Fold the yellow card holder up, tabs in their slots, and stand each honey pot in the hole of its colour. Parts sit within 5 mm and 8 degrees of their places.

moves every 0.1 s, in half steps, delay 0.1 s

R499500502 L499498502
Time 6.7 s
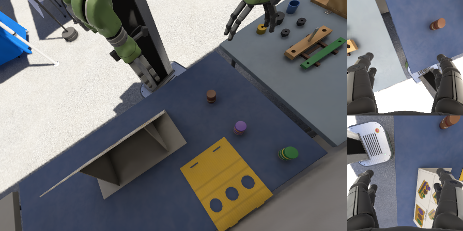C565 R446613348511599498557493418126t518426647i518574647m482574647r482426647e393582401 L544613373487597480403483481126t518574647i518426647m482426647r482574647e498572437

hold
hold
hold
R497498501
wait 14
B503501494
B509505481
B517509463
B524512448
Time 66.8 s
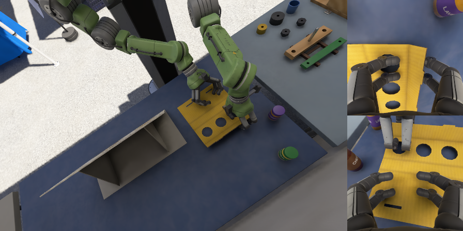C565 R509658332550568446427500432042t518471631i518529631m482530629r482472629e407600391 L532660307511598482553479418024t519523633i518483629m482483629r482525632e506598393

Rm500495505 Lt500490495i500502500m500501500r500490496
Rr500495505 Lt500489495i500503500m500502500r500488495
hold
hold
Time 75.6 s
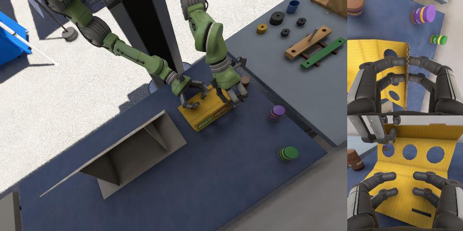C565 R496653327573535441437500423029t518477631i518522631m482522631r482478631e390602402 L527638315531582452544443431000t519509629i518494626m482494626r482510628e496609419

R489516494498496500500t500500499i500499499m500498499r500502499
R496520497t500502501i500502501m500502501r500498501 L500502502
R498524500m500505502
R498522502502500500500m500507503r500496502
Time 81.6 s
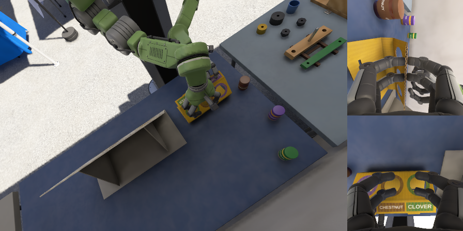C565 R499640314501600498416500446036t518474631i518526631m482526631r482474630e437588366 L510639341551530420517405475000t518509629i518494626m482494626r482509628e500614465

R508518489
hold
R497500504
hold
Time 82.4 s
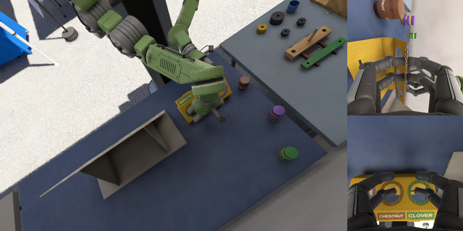C565 R500645313492599512417500445036t518474631i518526631m482526631r482474630e446583357 L510639341551530420517405475000t518509629i518494627m482494626r482509628e500614465

R489520518522500514500t500503500i500497500m500497500r500503500 Li500511492m500511492
R491512515t500508500i500492500m500492500r500508500 Lt500491493m500511493r500486491
R494506509504500503500t500506500i500494500m500494500r500506500
Rt500502499i500495498m500495498r500505498 Lm500510493
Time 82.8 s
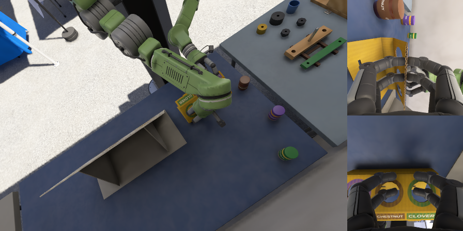C565 R498649316484596524417500445031t518477631i518524631m482523631r482477630e451579352 L510639341551530420517405475000t519509629i518494626m482494626r482509628e500614465

R498500502t500498500i500498500m500498500r500501500 Lt500493495i500508495m500508495r500490494
Rt500501500i500495500m500500501r500504500 Lt500498498i500503498m500503498r500496498
Rt500503501i500496501m500500501r500499501 Lt500501500i500499500m500499500r500501500
Rt500505500i500496500 Lt500501500
Rt500504500r500499500 Lt500502500i500498500m500498500r500502500
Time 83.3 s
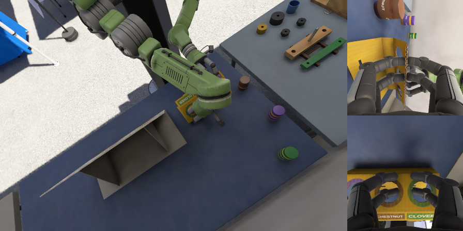C565 R497649317484596525417500444020t518481631i518517630m482520631r482480631e451579352 L510639341551531420517405475000t519510629i518494626m482494626r482510628e500614465

Rt500500499m500498499r500502499 Lt500502500i500497500m500497500r500502500
Rt500504497i500492496m500490495r500510496 Lt500506501i500493501m500494501r500506501
Rt500508495i500485491m500483491r500517491 L500502502t500510501i500489503m500489503r500511502
Rt500511494i500482489m500479488r500521488 Lt500511501i500490503m500490503r500512501
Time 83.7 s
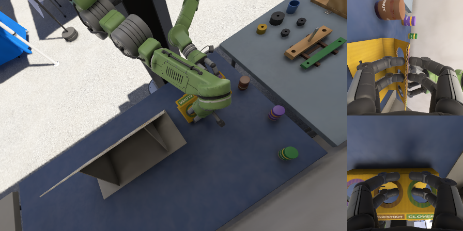C565 R497649317484596525417500444014t518484630i518513630m482520631r482480630e451579352 L510640341551531420517405474007t519514629i518491627m482491627r482514629e500614465

Ri500488493 Lt500508501i500492503m500492503r500510501
Rt500503498i500495498m500482490r500518491 Lt500505501r500507501
Rt500499500i500499500m500487494r500513494 Lr500501501
Rt500495502i500505503m500493498r500507498 Lt500499500r500497500
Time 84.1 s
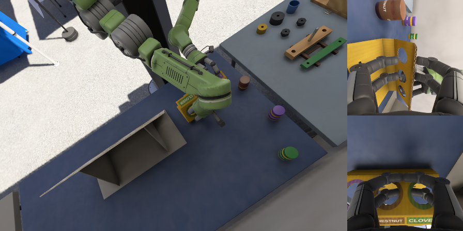C565 R497649317484596525417500444000t518491626i518503624m482518629r482482629e451579352 L511640341552531420517405474029t519525631i518480630m482480630r482526630e500614465

Rt500493504i500510505m500498500r500502501 L497500504m500499500r500494499
Rt500495503i500507504m500496499r500504500 L494500509t500496499i500501500m500501500r500499499
Rt500501500i500500499m500491497r500509497 L489500516t500494498i500504498m500504498r500496498
R498500502498500498500t500505497i500493496m500487494r500513494 L484500521t500492497i500508497m500508497r500493497
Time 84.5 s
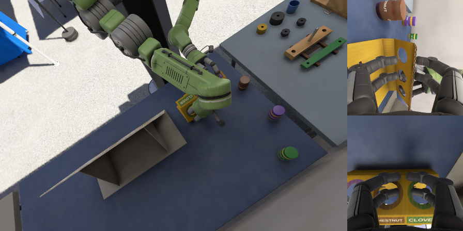C565 R497649317484596525417500444010t518485629i518510628m482519630r482481630e451579352 L510640342552531420517405474029t519525631i518480631m482480630r482524631e500614466

R498500502495500495500t500506497i500491495m500486493r500514493 L481498527t500491496i500510495m500510495r500490495
R497500504491500494500i500494497 L478496529500502498500t500494497i500507497m500507497r500493497
R497500506487500492500t500501499i500498499e477528526 L474502520509508485500t500496500i500503500m500503500r500497500
R495502505484500489500t500499500i500500501m500489495r500513495 L470508509519512473500t500505503i500490504m500490504r500505504
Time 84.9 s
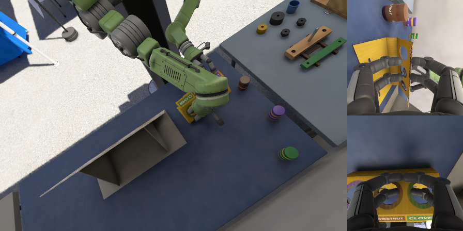C565 R497650317486597521417501444000t518490627i518503625m482518629r482481630e448581355 L507640348551531420516405473012t519516628i518489626m482489626r482516627e504613468

R495506507482500489500t500496502i500505503m500494498r500507498 L465512502527516462500r500505504
R493508507480500488500t500495503i500507504m500496499r500505499 L462514499532520457500m500491503
R493508507478500486500t500499501i500503501m500492497r500508497 L460518497535522454500
R492510509476500485500t500502499i500498499m500490496r500510496 L458518494536524450500
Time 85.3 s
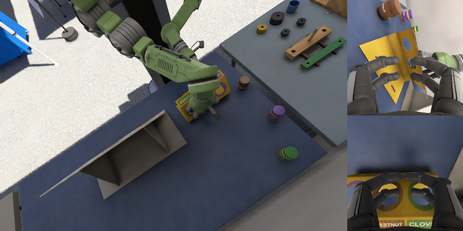C565 R497649317495600508417500444004t518486628i518507627m482518629r482481629e441588362 L500643349550533420488411455024t519521631i518480630m482480630r482520630e507614465

R492512509478500486500t500504498i500495497m500488495r500513495 L457520492538524448500
R493512507478500486500t500504498i500495497m500487495r500513495 L459520488540524448500
R495510505480500486500t500502499m500488495 L462520485540524448500
R495512505482500489500m500488496 L466518484538524450500
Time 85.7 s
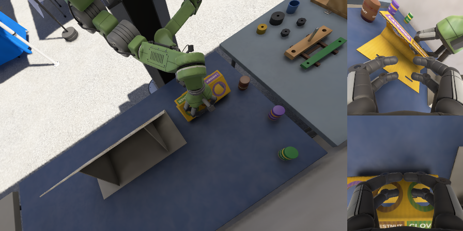C565 R497650318506599491417500445000t518489627i518504625m482518628r482481628e433594371 L491647347549536421448440440026t519521631i518479630m482479631r482521631e505615458

R495514505485500491500i500500501m500489496r500512496 L471516480535524454500
R495514505489500494500t500499500r500511496 L475516479533522455500
Ri500501501m500490497r500511497 L477516482530518461500
R498510500498500498500i500501500r500510497 L481512484524516468500
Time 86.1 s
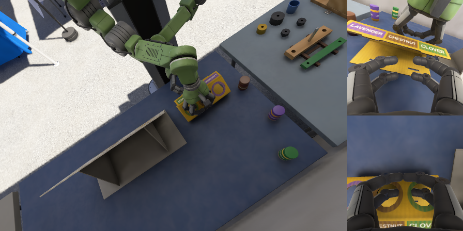C565 R496650319513597481417500444000t518489627i518504626m482518628r482481628e427598377 L484651343550539423422481440026t519521631i518479630m482479631r482521631e500616451

Rt500499500i500502500m500491497 L489506492515510482500
hold
L500500500500500500500
Rt500501500i500499499m500490496r500511496
